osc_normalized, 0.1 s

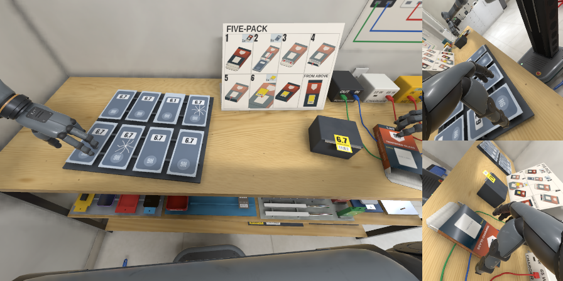R 394 -670 86, 7 -3 -100, 41 91 0, 96, tips 17 -18 119, 30 111 121, 6 112 122, -19 112 118. L 442 376 75, 4 -1 -100, 21 98 0, 95, tips 17 9 123, 29 -102 124, 6 -103 124, -13 -40 66. Base. Head -4 53. Camera 125 -6 485, 60 -4 -80, -7 -100 0

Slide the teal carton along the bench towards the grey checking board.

[-0.004, 0.000, -0.004, 0.000, 0.000, 0.000, -1.00, 0.000, 0.000, 0.000, 0.000, 0.000, 0.000, 0.000, 0.000, 0.000, 0.000, 0.000, 0.000, 0.000, 0.000, 0.000, 0.000, 0.000, 0.000, -0.98, 0.000, 0.000, 0.000, 0.000, 0.000, 0.000, 0.000, 0.000, 0.000, 0.000, 0.000, 0.000, 0.000, 0.000, 0.000, 0.000, 0.000]
